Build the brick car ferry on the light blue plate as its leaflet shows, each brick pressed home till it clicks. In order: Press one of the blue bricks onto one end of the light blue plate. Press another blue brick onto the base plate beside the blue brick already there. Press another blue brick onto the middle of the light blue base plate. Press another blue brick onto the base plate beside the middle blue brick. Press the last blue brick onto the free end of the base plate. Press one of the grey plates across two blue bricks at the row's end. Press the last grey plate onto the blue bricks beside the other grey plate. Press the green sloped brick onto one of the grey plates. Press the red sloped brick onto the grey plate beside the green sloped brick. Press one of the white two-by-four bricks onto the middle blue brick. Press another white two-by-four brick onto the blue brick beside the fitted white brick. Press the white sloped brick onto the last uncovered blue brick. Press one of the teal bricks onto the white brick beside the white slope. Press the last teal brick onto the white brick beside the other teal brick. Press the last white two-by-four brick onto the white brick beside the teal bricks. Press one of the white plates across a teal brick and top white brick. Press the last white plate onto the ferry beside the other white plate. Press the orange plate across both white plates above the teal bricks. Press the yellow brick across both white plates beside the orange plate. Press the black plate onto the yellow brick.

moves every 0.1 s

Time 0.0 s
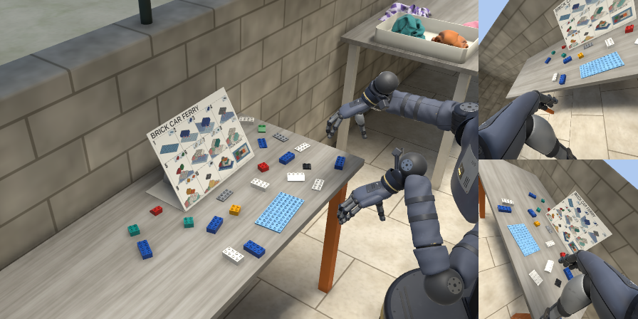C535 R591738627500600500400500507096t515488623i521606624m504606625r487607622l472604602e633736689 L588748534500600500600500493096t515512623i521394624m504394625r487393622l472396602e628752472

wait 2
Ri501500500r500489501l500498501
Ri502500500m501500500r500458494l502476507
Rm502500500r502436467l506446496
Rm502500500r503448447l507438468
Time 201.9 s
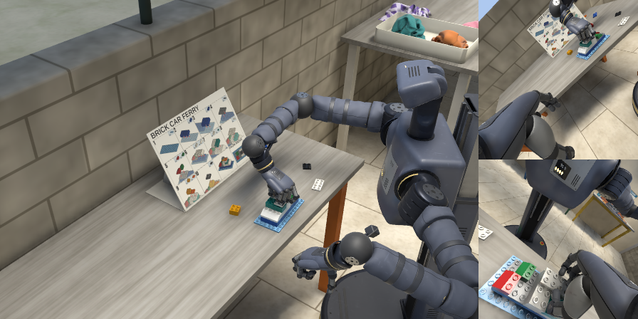C535 R535778586502600502585500447016t517525607i517567608m506545563r490542556l478542551e555728659 L548754479500600500571500430077t515499624i524407625m506408625r490459566l479460560e635734440

R500503500
hold
L500500500
hold
Rt499503499i501495498r500501500
R500501500t500501500i501498500
R500500500t500499500i500501500r500499500
Rt500498500i500502500r500499500
R500499500t499496501i499504500
R500496500t499497500i499504500m500499503r500499502l500499502
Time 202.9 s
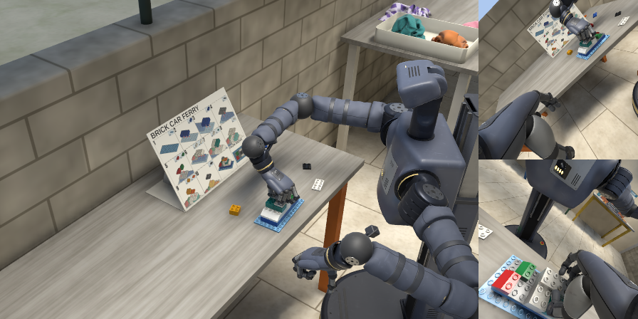C535 R535778586502600502585500447018t517524607i517569608m506545563r490542556l478542551e555728659 L548755479500600500571500430077t515499624i524407625m506408625r490459566l479460560e635734440

R500493500499500500500m500499507r500499503l500499503
R501493501498500501500t500500499m500498507r500499507l501498506
R502493501497500501500m500500506l500499504
Rm500500505r500500505
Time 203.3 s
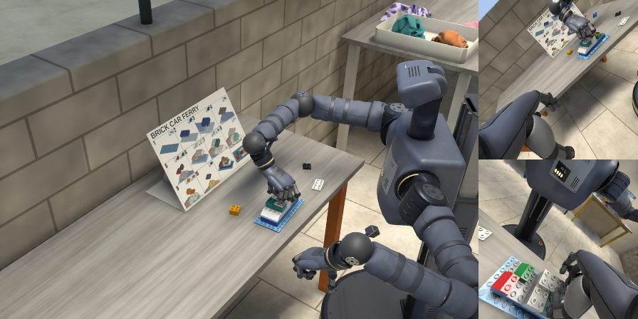C535 R536775586501600499585499447021t516522607i517572608m506543570r491540562l478540556e555727661 L548754479500600500571500430077t515499624i524407625m506408625r490459566l479460560e635734440

Rr499500503l500500502
R500500500
Rr500500502
Rt501504500i501496500l501499502
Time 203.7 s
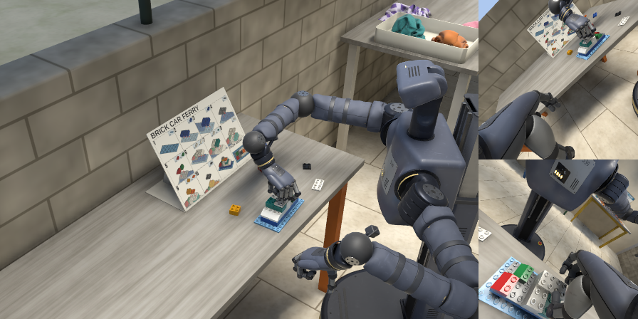C535 R536775586501600499585499447021t517522606i517572608m506543574r490540566l478540558e555727661 L548754479500600500571500430077t515499624i524407625m506408625r490459566l479460560e635734440

Rt501512500i502488500r500500501
R500501500500500499500i502488500
R500503500i501489500
R500506500t500504500e501499501
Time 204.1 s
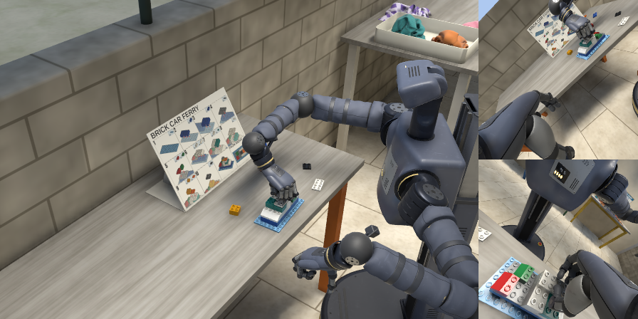C535 R536775586502600499585498447004t517533607i519560608m506543574r490540566l479539559e555728661 L548754479500600500571500430077t515499624i524407625m506408625r490459566l479460560e635734440

R500507500t500503500
R500507500t500499500i500498499
R500509500t500497499i501497499m500500499r500500499l500501499
R500512501t500500498i501495498m500500497r500500497l500500497
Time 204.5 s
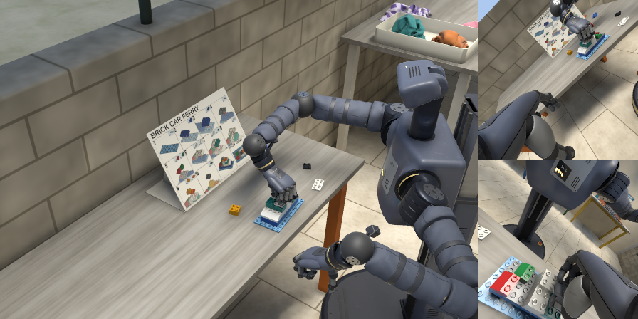C535 R536777586502600499585498447000t518534605i519555606m507543573r490540566l479539559e555728661 L549754479500600500571500430077t515499624i524407625m506408625r490459566l479460560e635734440

R499516501l501500497
R499518501m500500497r500500497l501501497
R499517501m500500497r500500497l501501498
hold
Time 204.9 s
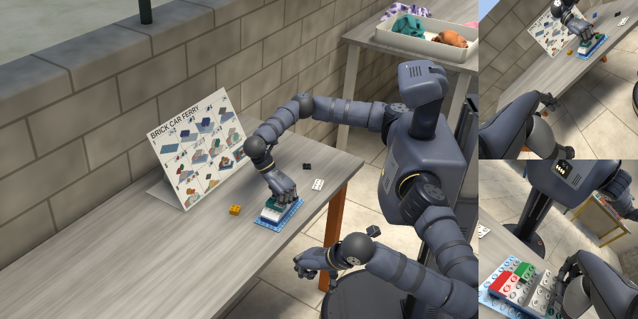C535 R536779585502600499585498447000t519536602i520552602m507543569r490540562l479540555e555729661 L549754479499600500571501430077t515499624i524407625m506408625r490459566l479460560e635734440

Rm500500497r500500497l500500498
hold
R498512503t499498503i499500503m500500498
R500499502t499495505i499504504m500500501r500501500l500500501
R503485504t499493504i498512505m500501503r500500502l500500503
R512482515499499500500t498490502i497517503m500500505r500501505l500499503e507490519
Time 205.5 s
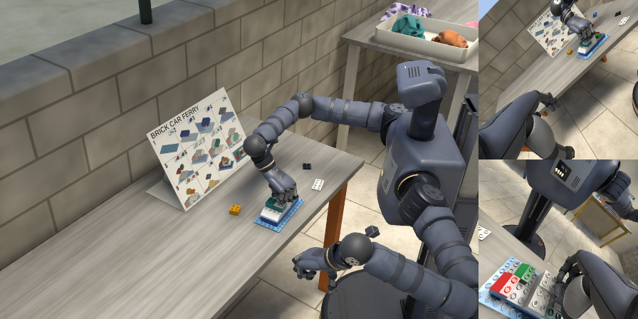C535 R537776586502600499585498447003t518532606i519556606m507543568r490540560l479540555e555728662 L548755479500600500571500430077t515499624i524407625m506408625r490459566l479460560e635734440

R523488528499497500500t499491501i498514502m500500503e513492532
R531499538500496500500t499494501m500500505l500500502e518498539
R534506544500495500500r500500502l500500502e524502544
R535509545500494499500t500499500e527503543
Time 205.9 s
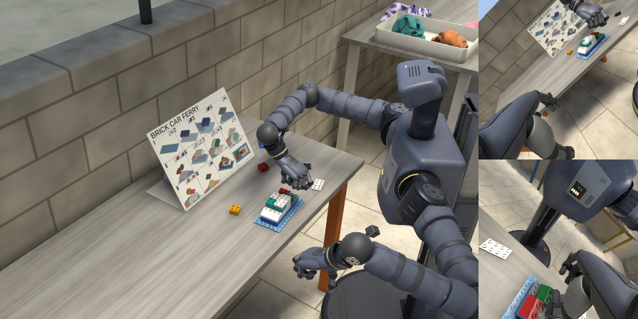C535 R549775602501600499588499452018t517524607i517570608m507544574r490541565l478539558e564726678 L549755479500600500571500430077t515499624i524407625m506408625r490459566l479460560e635734440

R535509545500494499500r500499501l500500502
R535509544500494499500l501500501
R533510542501494499500
R528509536501496500500e529501528
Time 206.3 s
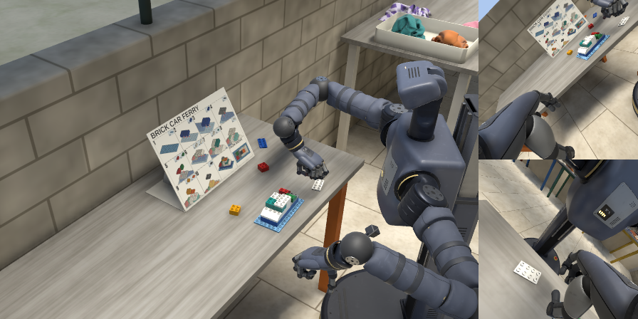C535 R565779621501600499592498460019t517524606i517570608m507544575r490540566l479539559e578729695 L549754479500600500571500430077t515499624i524407625m506408625r490459566l479460560e634735440

R523506528500497500500
R516504520500498499500
R510503513
R504502506
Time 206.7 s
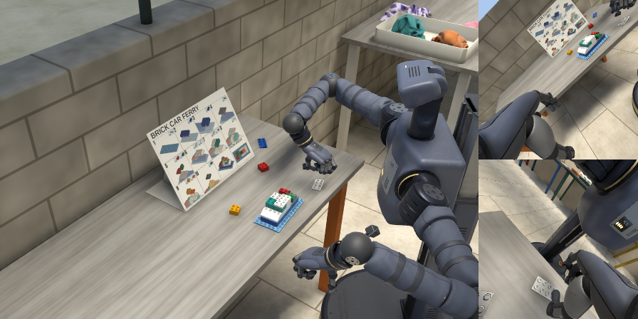C535 R572781630502600499593498463019t517524606i517570608m507544575r490540566l479539559e587729702 L549754479500600500571500430077t515499624i524407625m506408625r490459566l479460560e635734440

hold
R500500500
hold
R500501500
R500508500
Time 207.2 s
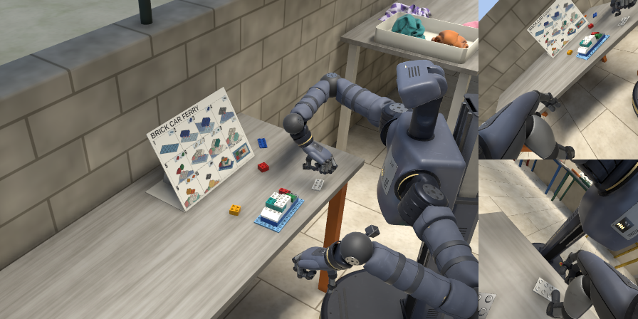C535 R573781631502600499593498463019t517524606i517570608m507544575r490540566l479539559e588729703 L548754479500600500571500430077t515499624i524407625m506408625r490459566l479460560e635734440

R500517500501499501500
R500523500
R500525501
R500520501
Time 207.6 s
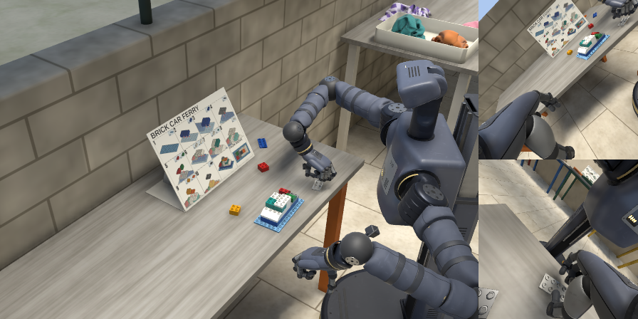C535 R573790631501600500593499464019t517524606i517570608m507544575r490540566l479539559e587733702 L548754479500600500571500430077t515499624i524407625m506408625r490459566l479460560e635734440

R500513500
R500507500
hold
R500500500
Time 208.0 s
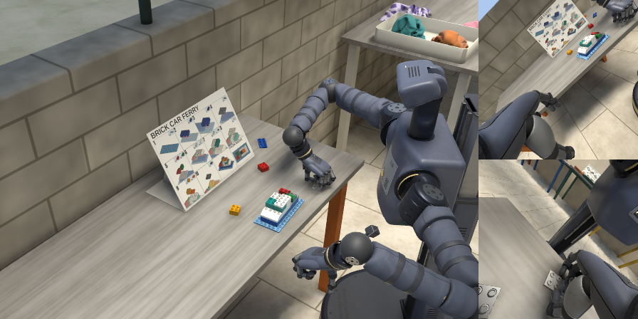C535 R573794631501600500593499464019t517524606i517570608m507544575r490540566l479539559e587735702 L548754479500600500571500430077t515499624i524407625m506408625r490459566l479460560e635734440

hold
hold
hold
R500500499
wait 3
Rt500505500i500495500
R500500500499500499500
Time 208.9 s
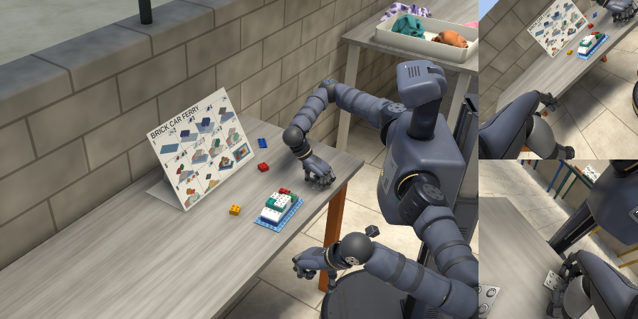C535 R573794630501600500593499464018t517524606i517569608m507544575r490540566l479539559e587735702 L548754479500600500571500430077t515499624i524407625m506408625r490459566l479460560e635734440

Ri501495500
R500500500500500500500i501495500
Ri501495500
R500499500t500497500i500499500
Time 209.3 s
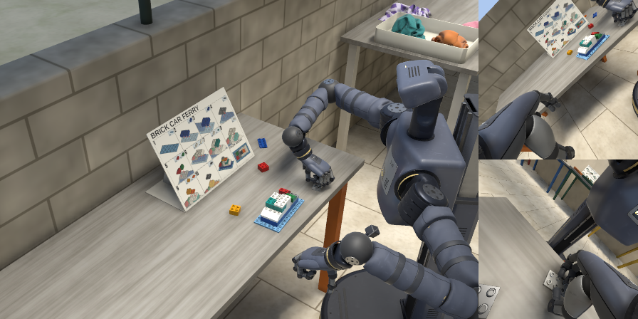C535 R573794630502600499593498464011t517528607i518564609m507544575r490540566l479539559e587735702 L549754479500600500571500430077t515499624i524407625m506408625r490459566l479460560e635734440

R500498500t500500499i500498498m500500498r500500499
R500496500t500503498i500498498m500500497r500500497l500500498
R499488500t501506499i501495498m500500497e500492501
R497479497t501505499i501495499m500500497r500500497l501500497e497489499
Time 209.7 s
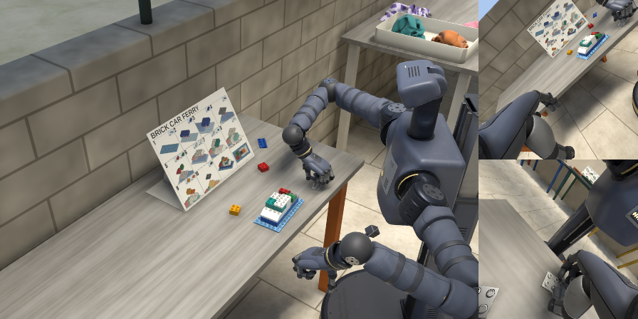C535 R572791630502600499593498464008t517530605i518561607m507544572r490540564l479539558e587734702 L548754479500600500571500430077t515499624i524407625m506408625r490459566l479460560e635734440

R492478493501501500500t500503501i500497501m499500502r500500502l500500502e491490494
R493488494t500502501i500497502
Rt500502501i500497501
Rt500503500i501495500
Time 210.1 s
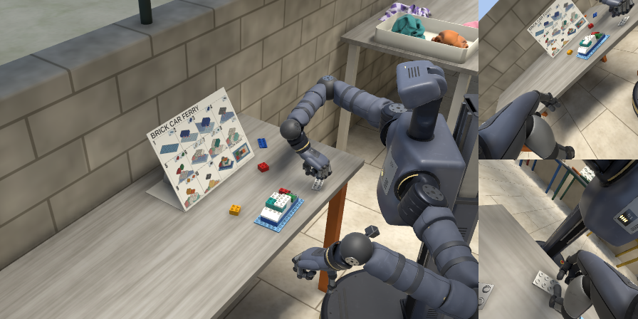C535 R570785628502600500593498463002t518534606i519557608m506544573r490540566l479539559e584731700 L548755479500600500571500430077t515499624i524407625m506408625r490459566l479460560e634734440

Rt500504500i501495500m500500501
R500500500t500504500i501495500
Rt500499500i499502500
R502496502t500490501i498515500
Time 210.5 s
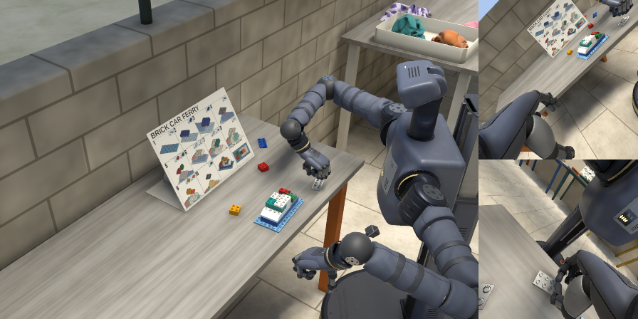C535 R570786628502600500593498463000t518537606i520552608m506544574r490540566l479539560e584731700 L548754479500600500571500430077t515499624i524407625m506408625r490459566l479460560e634734440

R504491504t499487501i497518500
R505490505499499500500t499489501
R505492505
R502495503t500498499
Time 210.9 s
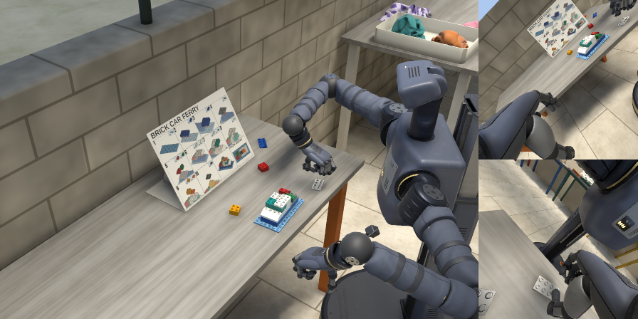C535 R572782630502600499593498464018t517524607i517570608m506544574r490540566l479539560e587730702 L549754479500600500571500430077t515499624i524407625m506408625r490459566l479460560e634734440

hold
hold
hold
R501508500
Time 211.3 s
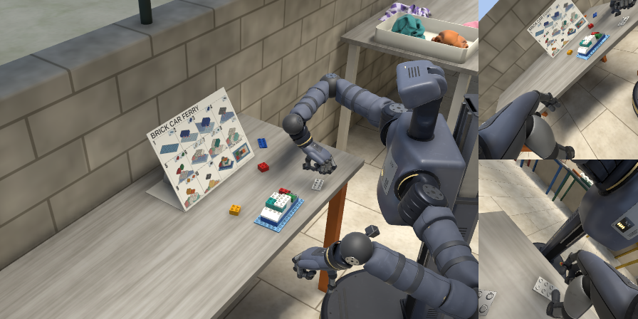C535 R572782630502600499593498464018t517524606i517570608m506544574r490540566l479539560e587729702 L548754479500600500571500430077t515499624i524407625m506408625r490459566l479460560e634734440

R501517500
R501523501
R500525501500499501500
R500521500
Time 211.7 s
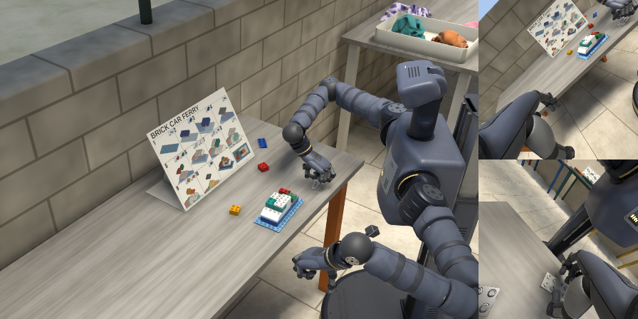C535 R572792631501600499593499465018t517524606i517570608m506544574r490540566l479539560e587734702 L548754479500600500571500430077t515499624i524407625m506408625r490459566l479460560e634734440

R500513500
R500506500
hold
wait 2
Rt500505500i501495500
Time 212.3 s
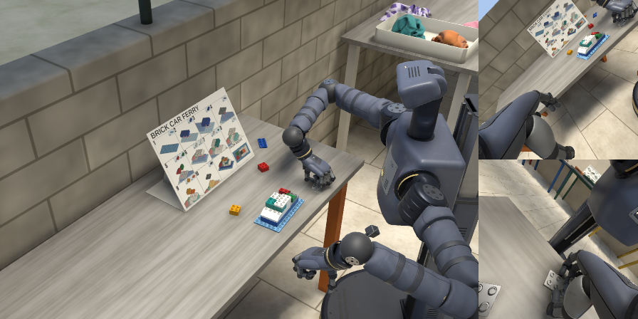C535 R572794631501600499594499465018t517524606i517570608m506544574r490540566l479539560e587735702 L548754479500600500571500430077t515499624i524407625m506408625r490459566l479460560e634734440

R500500500500501499500
Ri501495500
Ri500495500
Rt500498500i500498499
Rt500501499i500496498m500500498r500500499l500500499
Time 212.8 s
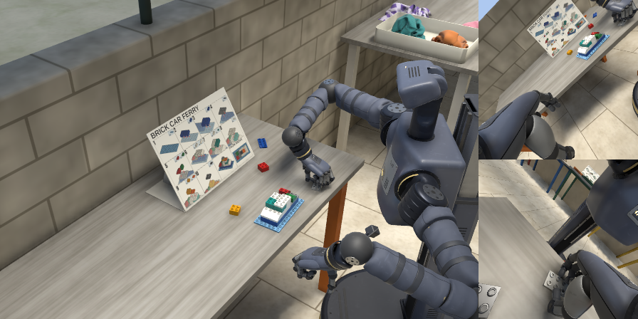C535 R572794631502600499593498464013t517527606i517565608m506543574r490540566l479539560e587735702 L549754479500600500571500430077t515499624i524407625m506408625r490459566l479460560e634734440

R500499500m500500497r500500497l501500497
R500496500t501504499i501495499m500500497e500494501
R499488500m500500497r500500497
R497479497500500501500t500504499i501495499m500500497r500500497l500500498
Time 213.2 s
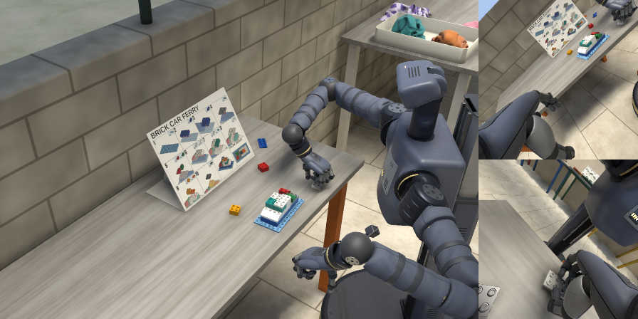C535 R572792631502600499593498464011t518528607i518563608m506543571r490540563l479539557e587733702 L548754479500600500571500430077t515499624i524407625m506408625r490459566l479460560e634734440

R487470488500502501500t500506498i501494497m500500497l500500498
R475464477501503500500i501493497m500500497r500500497l500500498
R464468468501504499500m500500497r500500497l501501498
R458476463500506500500e465488466
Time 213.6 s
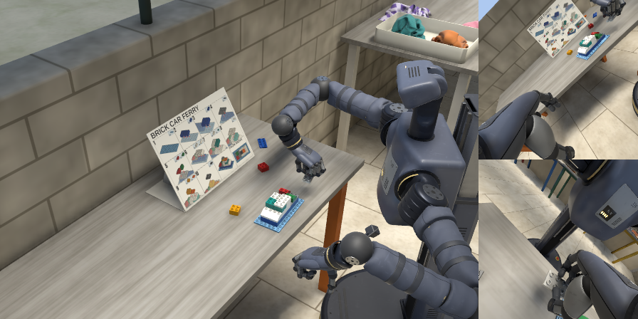C535 R559776619502600500591498459010t518528607i518563608m506544567r491540559l479540554e577729694 L548754479500600500571500430077t515499624i524407625m506408625r490459566l479460560e634734440

R456482461500506500500m500500497r500501498l500501498e466489462
R456486461500506500500e469491460
R456488460500506500500e471493456
R457491461500505501500m500501498r499501499l500501499e475496456
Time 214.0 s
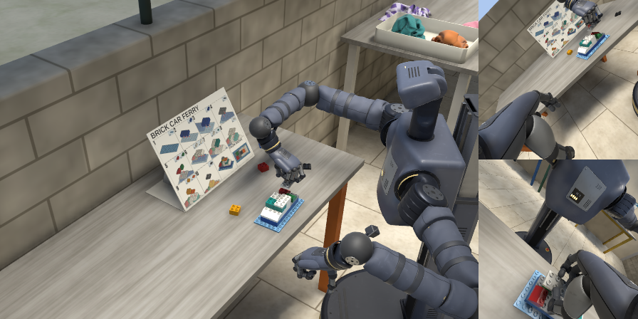C535 R540770602503600500587498451010t518528607i518563608m506544564r491541558l479541552e562724676 L548754479500600500571500430077t515499624i524407625m506408625r490459566l479460560e634735440

R463497467499504501500e480500460
R471505475500503501500e486501467
R483511486r500501499l500501499
R493513495
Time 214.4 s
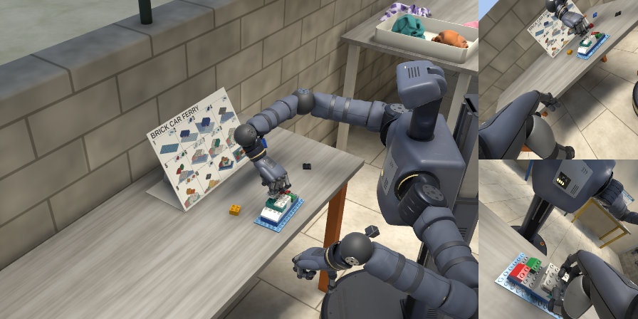C535 R529772592502600500585498448011t518528607i518563608m506545563r490542557l478542551e556725662 L548755479500600500571500430077t515499624i524407625m506408625r490459566l479460560e634735440

R498509500
hold
hold
hold
R501506499499499500500
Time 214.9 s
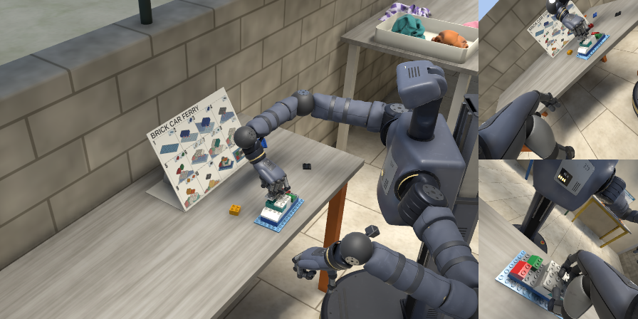C535 R529774593502600500585499448011t518528607i518563608m506545563r490542556l478542551e555726661 L548754479500600500571500430077t515499624i524407625m506408625r490459566l479460560e634735440

R502510499
R502508499500499499500
R502504499
R501502499
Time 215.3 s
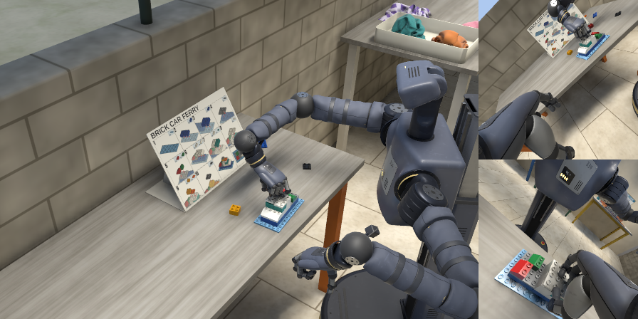C535 R530777592502600499586497449011t518528607i518563608m506545563r490542556l478542551e555728661 L548754479500600500571500430077t515499624i524407625m506408625r490459566l479460560e634735440

R500503500
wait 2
R500502500t500504498i501494498r500501500
R500501500t500501499i500498499
Rt500499500i500501500r500499500
R500500500t500498500i500502500r500499500
R500497500t500496500i500504500
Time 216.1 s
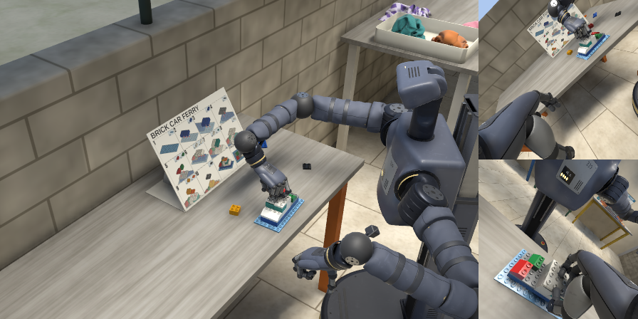C535 R530777592503600499586497449013t518527607i518565608m506545563r490542556l478542551e555728661 L548755479500600500571500430077t515499624i524407625m506408625r490459566l479460560e634735440

R500494499t499496500i499506500m500500501r500500501l500500501
R499494497499500501500t499498500i499504500m500499505r500500503l500498503
R498496495m500498507r500499504l501497504
R498498496m500498508r500499507l500499503
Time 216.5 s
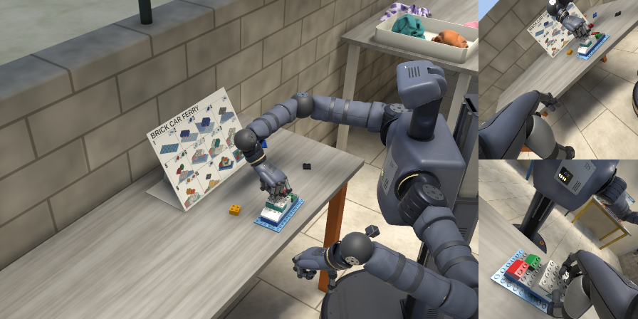C535 R529775590502600498586498449017t517524607i517569608m506543568r490541560l478540554e555727660 L549754479500600500571500430077t515499624i524407625m506408625r490459566l479460560e634735440

Rm500500506l500500502
Rm500501504r500500504l500500502
Rm500501503r500500502
Rt501504500i501495500r500500502l501499504
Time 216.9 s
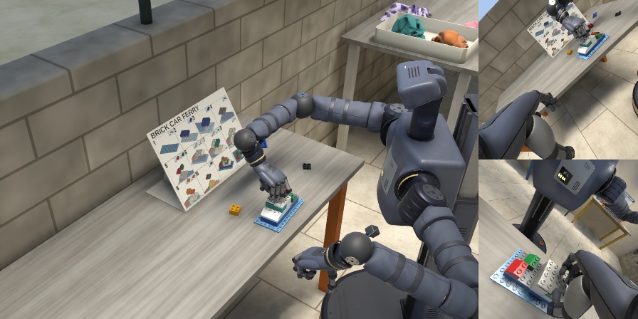C535 R529775590502600498586498449017t517524607i517569608m506543574r490541565l478540557e555727660 L548754479500600500571500430077t515499624i524407625m506408625r490459566l479460560e634735440

Rt501512500i502488500
R500500501501500501500
R500503501t500509499i500494499
R500505501t500498499i500499499
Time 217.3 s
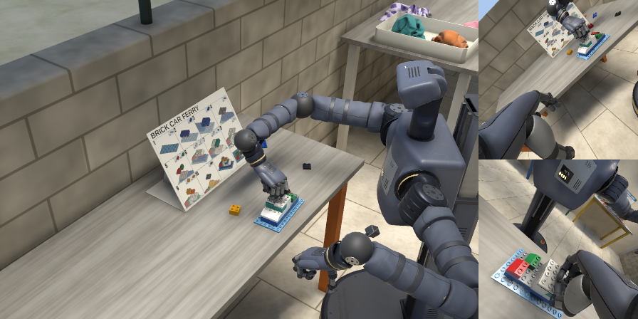C535 R529776590501600499586499449000t518536607i518558608m506543574r490541566l479539559e555727660 L549754479500600500571500430077t515499624i524407625m506408625r490459566l479460560e634735440

R500507500t500496498i500497498m500500498r500500498l500500499
R500507500t500498500i500498500m500501500r500499500l500499500e501500501
R500508500t500502500m500500501l500500501
R500510501m500500501r500500501l500500501
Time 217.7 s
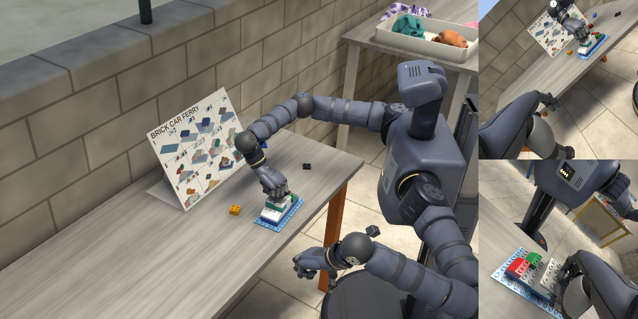C535 R529777590501600499586499449001t518534605i519557606m506543574r490540566l479539560e555727660 L549754479500600500571500430077t515499624i524407625m506408625r490459566l479460560e635734440

R499515501t500503501
R499518501t500500501i500500501l500500499
R499517501t500502500i500498501m500500497r500500497l501500497
Rt499503500i500497501
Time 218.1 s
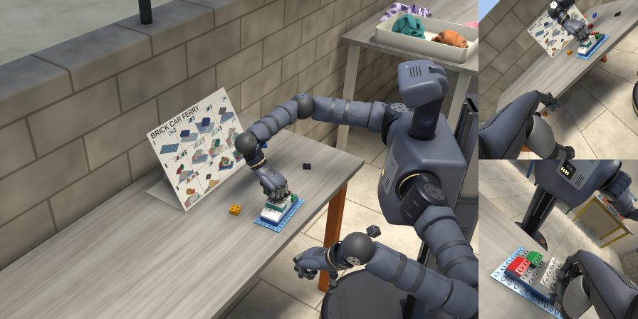C535 R529778590500600499586499449000t519536603i519556604m506543573r490540565l479539558e555728660 L549754479499600500571501430077t515499624i524407625m506408625r490459566l479460560e635734440

Rm500500497
R499515502t499502501m500500497r500500497l501500497
R499512502i500498502l500500498
R499497505500502500500t499498502i499503503m500500499r500500499l500500499
R500482510500504500500t498491504i498512504m500500502r500500502l500500502
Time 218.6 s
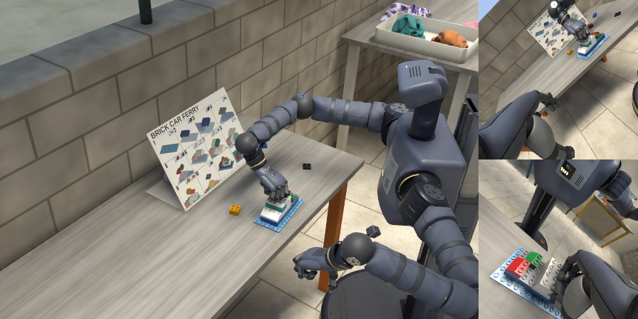C535 R529778591500600500585500448000t518537604i519555605m506543569r491540561l479539555e555728660 L549755479500600500571500430077t515499624i524407625m506408625r490459566l479460560e635734440

R501477527499510500500t498487502i497517503m500500505e511486529
R503483545500516500500t499487502i498514501e522488548
R503492556500521500500t499491502i499508500r500500502l500500502e530497556
R503498560499524500500t500495500e537500557
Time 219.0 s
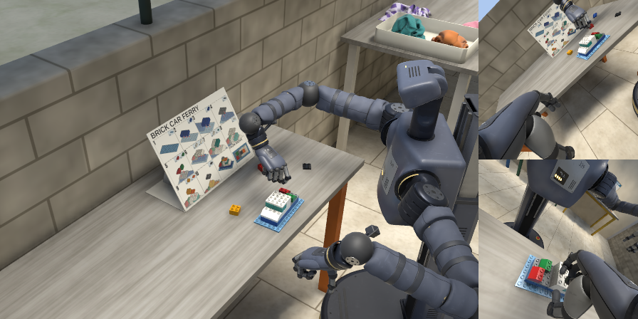C535 R530771608500600499571500430020t517523607i517572608m506543574r491540564l479539558e564724679 L549754479500600500571500430077t515499624i524407625m506408625r490459566l479460560e635734440

R503501559500527500500r499500502l500500502e541502553
R502500557500529500500e543500546
R502501555500530500500e546500541
R502501554500530499500e546502535
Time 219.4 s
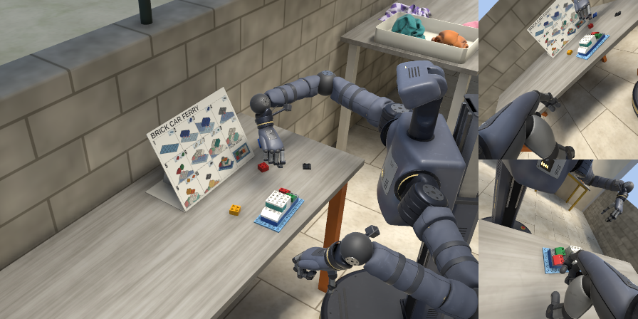C535 R531771634499600499535499406023t517521606i517573607m506543574r490540566l479539559e584725700 L549755479500600500571500430077t515499624i524407625m506408625r490459566l479460560e634735440

R502500553500530500500e547500530
R501501553500531500500
R498500552500532500500
R494500551500532500500
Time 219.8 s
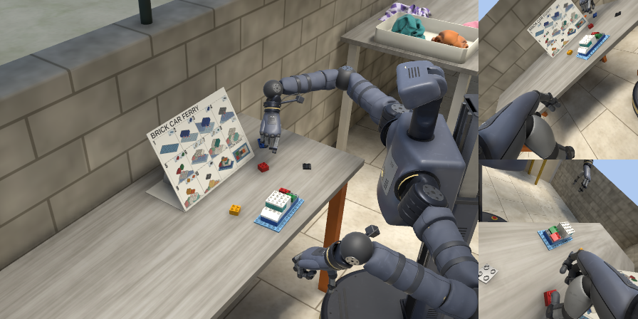C535 R532771657499600499487499401023t517521606i517573607m506543574r490540566l479539559e604726711 L549754479500600500571500430077t515499624i524407625m506408625r490459566l479460560e634735440

R491501550500532500500
R487501550500532500500
R483500549500531500500
R479500548500531500500
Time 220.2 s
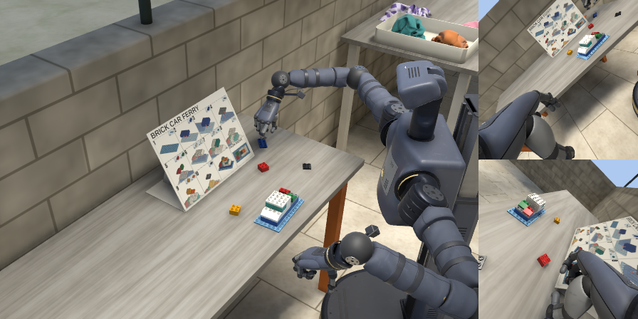C535 R526771680499600499441498419023t517521606i517573607m506543574r490540566l479539559e616727715 L549754479500600500571500430077t515499624i524407625m506408625r490459566l479460560e634735440

R474500546501531500500e503497500
R470500545501530501500e494494498
R467500544501529501500
R464502544501528500500
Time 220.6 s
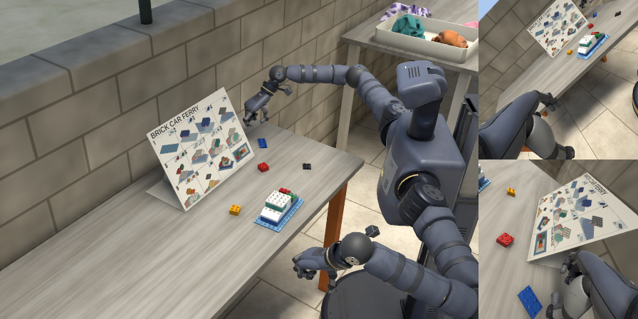C535 R514771700499600499411498454023t517521606i517573607m506543574r490540566l479539559e614726714 L549755479500600500571500430077t515499624i524407625m506408625r490459566l479460560e634735440

R463505543501526500500
R464509540501523501500
R471515533501518501500
R478518525501513501500
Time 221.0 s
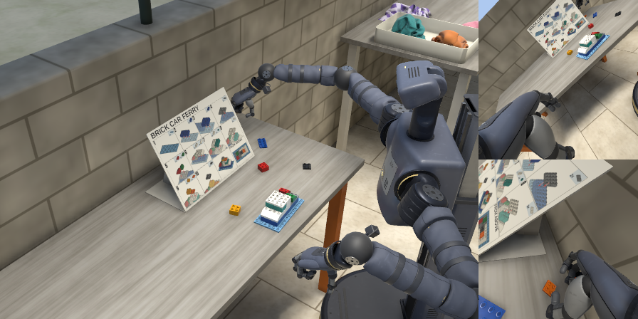C535 R500774717498600499401498485023t517521606i517573607m506543574r490540566l479539559e602726710 L548754479500600500571500430077t515499624i524407625m506408625r490459566l479460560e634735440

R486518514501508501500
R493515505501505500500
R498508501
hold
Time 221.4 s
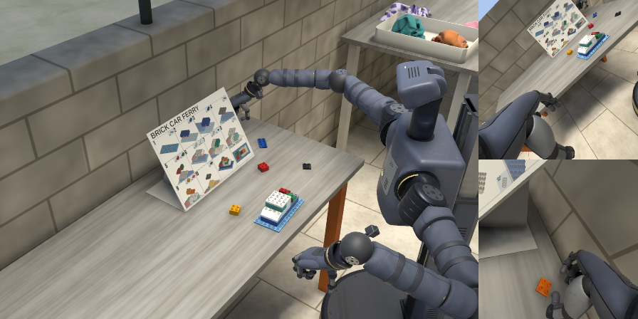C535 R496781723498600500400498497023t517521606i517573607m506543574r490540566l479539559e598728708 L548754479500600500571500430077t515499624i524407625m506408625r490459566l479460560e634735440

R500501499
hold
hold
hold
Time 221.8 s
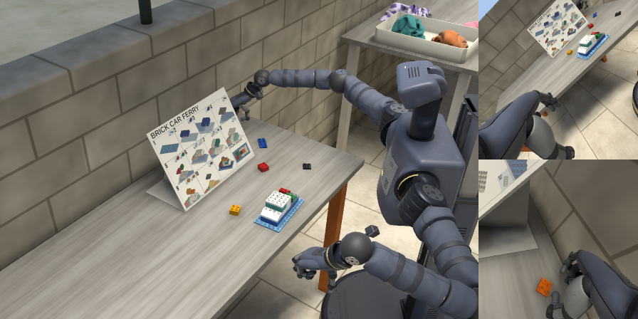C535 R496782722498600500400498497023t517521606i517573607m506543574r490540566l479539559e598728708 L548754479500600500571500430077t515499624i524407625m506408625r490459566l479460560e634735440

R499508499
R499518498
R499524499
R499526500e496507498
